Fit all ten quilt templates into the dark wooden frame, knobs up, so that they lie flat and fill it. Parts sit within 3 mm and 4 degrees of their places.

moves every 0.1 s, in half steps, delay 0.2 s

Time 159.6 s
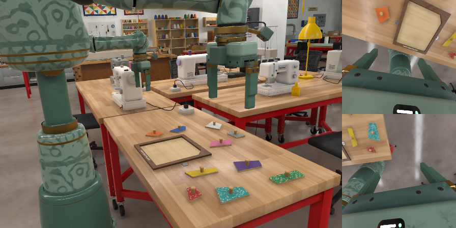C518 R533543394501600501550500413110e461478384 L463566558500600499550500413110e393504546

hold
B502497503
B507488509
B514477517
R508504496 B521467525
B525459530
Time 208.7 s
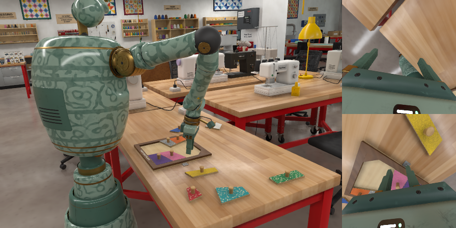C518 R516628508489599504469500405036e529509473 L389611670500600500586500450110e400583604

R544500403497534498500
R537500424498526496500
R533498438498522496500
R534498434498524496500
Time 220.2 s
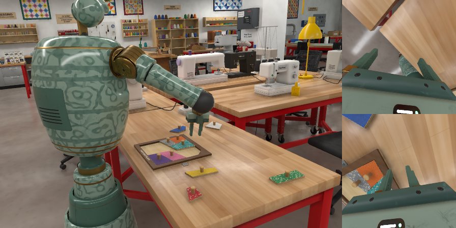C518 R524634578486599510596511524037e527570501 L389611670500600500586500450110e400583604

R456456581498470492500e491488596
R461454572497472489500e489480586
R468454563497476489500e490476577
R474458552498478487500e490476566
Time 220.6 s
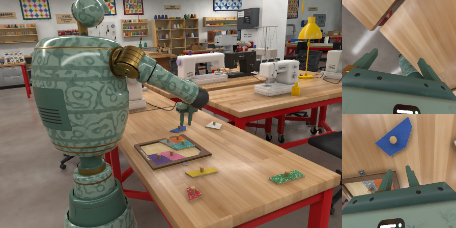C518 R513626597488599504589509545037e525570523 L389611670500600500586500450110e400583604

R480464542500482488500e490478554
R485468533499486490500
R489476524500490493500
R492484514499492495500
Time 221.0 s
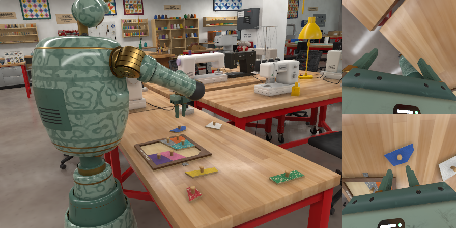C518 R507618609496600501581503559037e523565537 L389611670500600500586500450110e400583604

hold
hold
hold
hold
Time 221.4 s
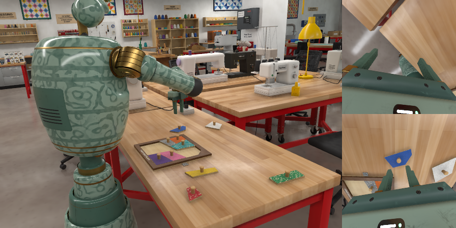C518 R505614612500600500577500564037e522563542 L389611670500600500586500450110e400583604

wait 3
R499510497
R499524497
R498546499
R498560499
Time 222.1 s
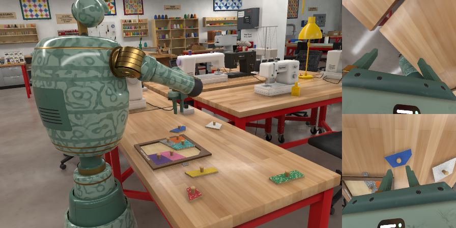C518 R505615612500600500577500563037e522564542 L389611670500600500586500450110e400583604

R498554499
R500534500503500499500
R500514500
hold
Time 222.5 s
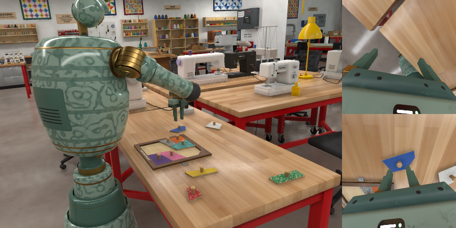C518 R505626612500600499577501563037e519569541 L389611670500600500586500450110e400583604

hold
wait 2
R500508500
R500518500
R500530500
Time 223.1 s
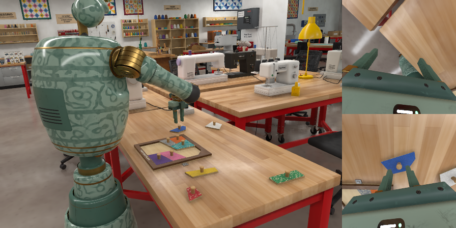C518 R505628612500600500577500563037e518570541 L389611670500600500586500450110e400583604

R500536500
R498534499
R498524499
R500512500
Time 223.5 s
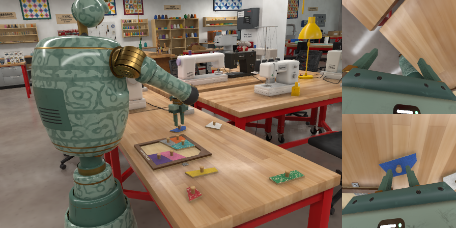C518 R506634612500600500577500563037e517572541 L389611670500600500586500450110e400583604

hold
hold
R498498499500500500464
hold
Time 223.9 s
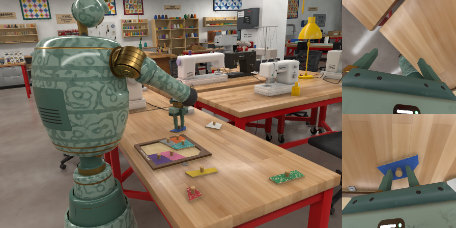C518 R506637612500600500577500563037e515574541 L389611670500600500586500450110e400583604

hold
R500500500
hold
hold
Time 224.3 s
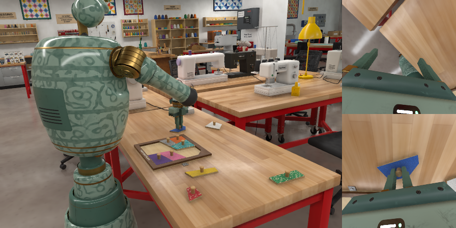C518 R505637612500600500577500563016e515574541 L389611670500600500586500450110e400583604

R500490500
R499476497
R502454489500502500500
R503440474500504500500
R508448438499506502500
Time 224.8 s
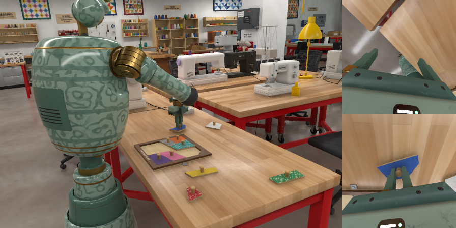C518 R505634612500600500577500563016e516573541 L389611670500600500586500450110e400583604

R513468401499510502500
R516488373499514502500
R517496358497516501500
R517500350497516501500
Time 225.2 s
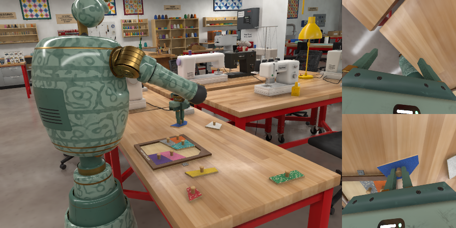C518 R507625597500600502581499559016e525569529 L389611670500600500586500450110e400583604

R517500350497516501500
R517502350499516502500
R518500349499514502500
R517500350499514502500
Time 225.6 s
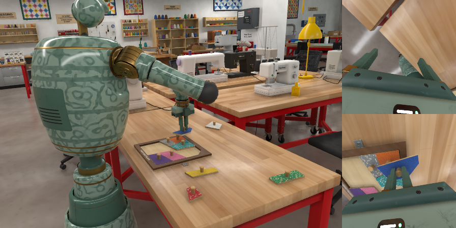C518 R511625566501600501587499549016e532561501 L389611670500600500586500450110e400583604

R516502359497514501500
R512516387497512501500
R509528417499508502500
R505530455500504500500
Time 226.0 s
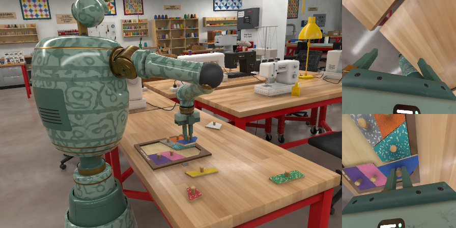C518 R515626537500600501592499539016e532541476 L389611670500600500586500450110e400583604

R502522480
R499512495
hold
R500500500
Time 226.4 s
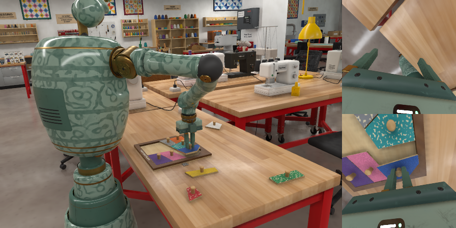C518 R515631528500600501593500537016e531534471 L389611670500600500586500450110e400583604

hold
R500500500
R500504500
R500508500499500502500
R500510500
R500510500
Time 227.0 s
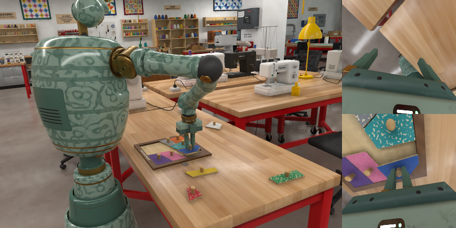C518 R515632528500600501593500537016e531535472 L389611670500600500586500450110e400583604

R501510498
R501510498
R501508498
R502506497
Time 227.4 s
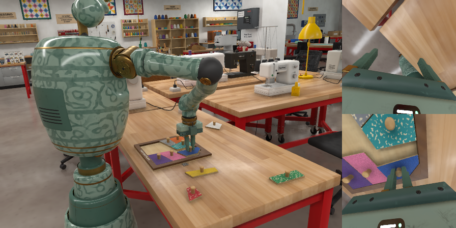C518 R516634528499600500593501537016e531536472 L389611670500600500586500450110e400583604

R502504497
hold
R501502498
hold
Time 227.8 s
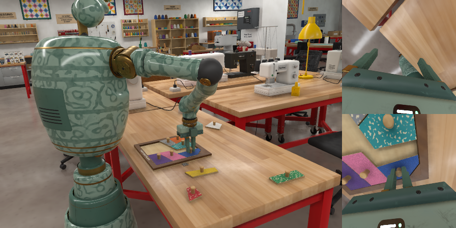C518 R516636528500600500593500537016e531537472 L389611670500600500586500450110e400583604

hold
R501502498498502499521
hold
R500502500500500500500
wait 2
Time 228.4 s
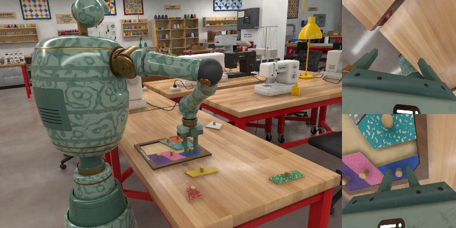C518 R516636528500600500593500536037e531537472 L389611670500600500586500450110e400583604

hold
R498488499
R499476497
R501464491500506500500
R505458475500518500500
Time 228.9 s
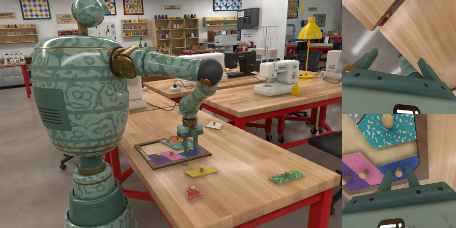C518 R516635528500600500593500536037e531537472 L389611670500600500586500450110e400583604

R510470443500542500500
R515488410500568500500
R521498383502586501500
R524500371502594501500e466418471
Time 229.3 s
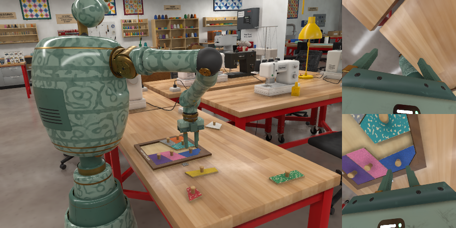C518 R517628522500600500598500522037e530526469 L389611670500600500586500450110e400583604

R521500376500590500500
R518498393500580500500
R512498426500554500500
R507498460500530500500
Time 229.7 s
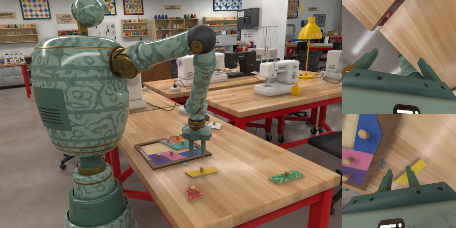C518 R522628497500600501591500458037e523509463 L389611670500600500586500450110e400583604

R502500485
R500500496
hold
hold
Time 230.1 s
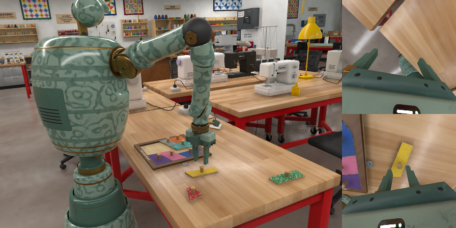C518 R524628486500600501576501434037e520505461 L389611670500600500586500450110e399583604

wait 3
R501500503
hold
R500500500
hold
hold
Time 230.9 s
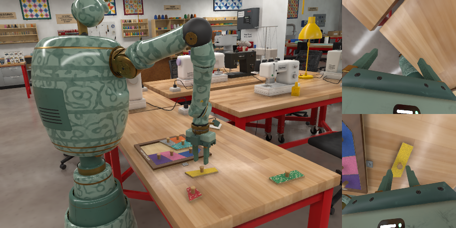C518 R524628486500600501576500435037e521505462 L389611670500600500586500450110e400583604

R500508500
R500518500
R502532501
R500538500
R500534500
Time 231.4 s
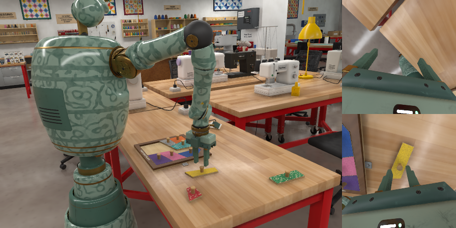C518 R524631486500600501576500435037e521507461 L389611670500600500586500450110e400583604

R500524500
R500512500
hold
hold
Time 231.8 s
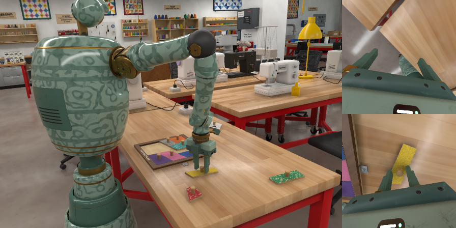C518 R524638487500600501576501435037e524514462 L389611670500600500586500450110e400583604

R500500500500500500464
hold
hold
hold
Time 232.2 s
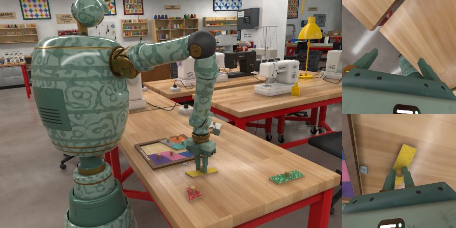C518 R524638487500600501576501435017e524515462 L389611670500600500586500450110e400583604

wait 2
R499490497
R498476499
R497454510
R492440526
R482450559500496500500
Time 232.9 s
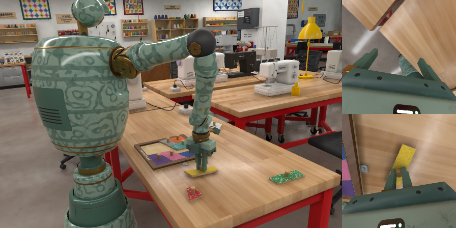C518 R524636486500600501576500435016e523512462 L389611670500600500586500450110e400583604

R473468595500492500500
R465486625500490500500
R460496637500490500500
R458500640500490500500
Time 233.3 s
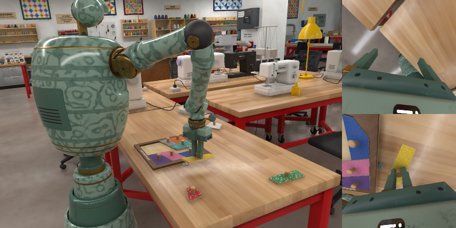C518 R521626498500600500578500437016e522508462 L389611670500600500586500450110e399583604

R461502635502492501500
R468514611503492499500
R477526579501494498500
R488528541
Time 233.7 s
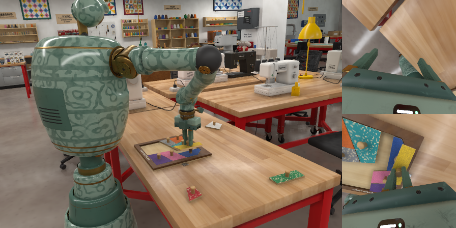C518 R512625527499600500582500443016e530530470 L389611670500600500586500450110e400583604

R495524513
R497514501
hold
hold
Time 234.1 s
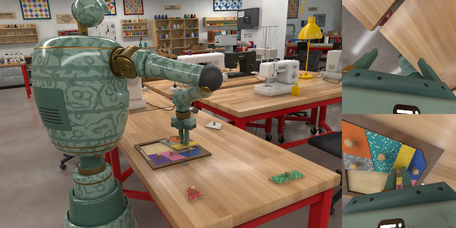C518 R509631538500600500583500445016e532544477 L389611670500600500586500450110e400583604

hold
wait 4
R502504497
R502510497499498502500
R502510497
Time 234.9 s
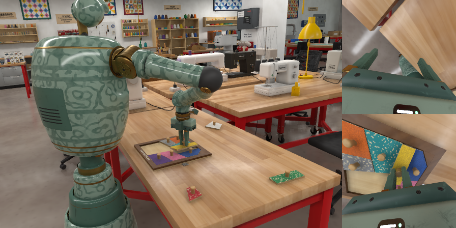C518 R509631538500600500583500445016e532544477 L389611670500600500586500450110e400583604

R500508500
R500506500
R498508499
R498508499
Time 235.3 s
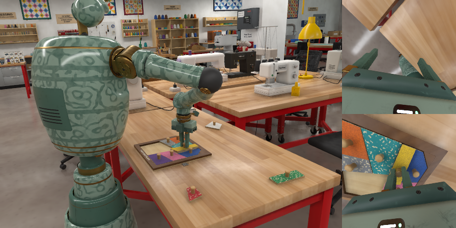C518 R510634537499600500584500446016e532545477 L389611670500600500586500450110e400583604

R500508500
R500506500
R500506500
hold
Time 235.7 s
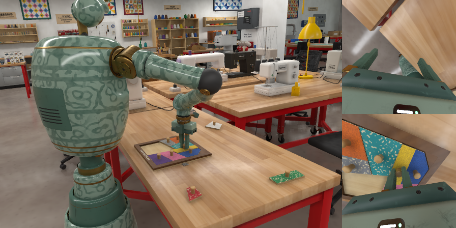C518 R510636537499600500584501446016e532546477 L389611670500600500586500450110e400583604

hold
hold
R501500498498500499521
hold
R500500500
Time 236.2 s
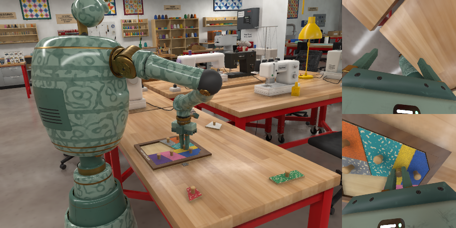C518 R510636537499600500584500446016e532547478 L389611670500600500586500450110e400583604

hold
hold
hold
R498488499
R499476497
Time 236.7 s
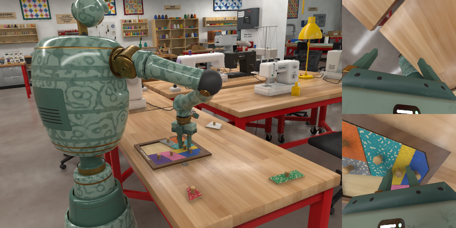C518 R510636537500600499584500446037e532547478 L389611670500600500586500450110e400583604

R499462490
R501456475499502502500
R502470441493504505500
R502488404489504507500
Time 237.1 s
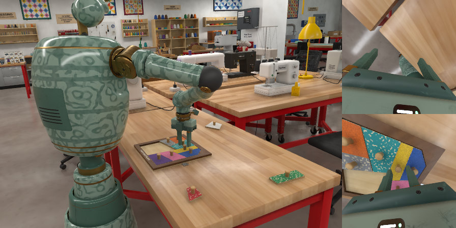C518 R510631536500600499584500446037e532544476 L389611670500600500586500450110e400583604

R503498379487504511500
R502498365484506512500e476410461
R501498358484506512500
R502498360484506512500
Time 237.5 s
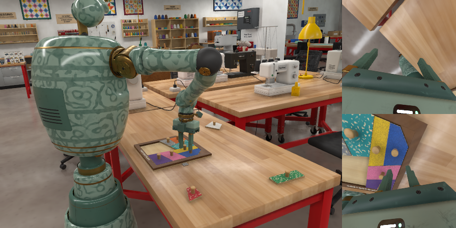C518 R510628515494599491582500443037e530528469 L389611670500600500586500450110e400583604

R503498359484506512500
R501498358484506512500
R501498358484506512500
R502498360484506512500e489474498
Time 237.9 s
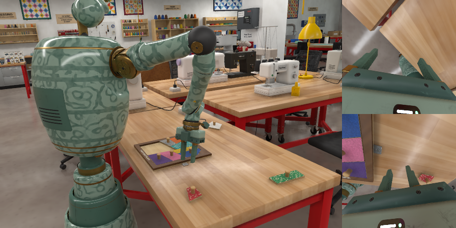C518 R511628486485597481579501439037e524511464 L389611670500600500586500450110e400583604

R502498372486506513500e493488496
R500498392487504511500
R501498427492502507500
R500498461495502504500
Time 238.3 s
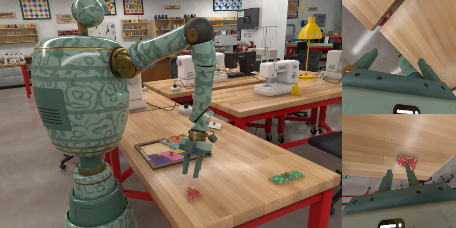C518 R511628457476593473576501435037e522505464 L389611670500600500586500450110e400583604

R500498484
hold
hold
hold
